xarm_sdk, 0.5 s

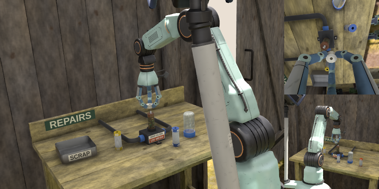R 464 -127 1002, -1 0 -100, -64 77 0, 24, tips 0 -21 146, 17 10 146, -17 10 146. Base. Camera -421 810 1426, 67 -68 -28, -72 -69 -7
arm.set_servo_cartesian([464.4, -127.4, 1001.6, 179.9, -0.3, -140.4])
arm.set_gripper_position(141)
arm.move_thumb(0.0, -20.6, 146.0)
arm.move_index(16.7, 9.6, 145.8)
arm.move_middle(-16.6, 10.2, 146.1)
base.move(0.0, 0.0, 0.0)

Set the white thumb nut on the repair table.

arm.set_servo_cartesian([411.4, -63.2, 947.6, 180.3, -0.2, -201.4])
arm.set_gripper_position(51)
arm.move_thumb(0.0, -6.5, 140.0)
arm.move_index(-0.3, 0.5, 136.8)
arm.move_middle(1.6, -0.7, 136.1)
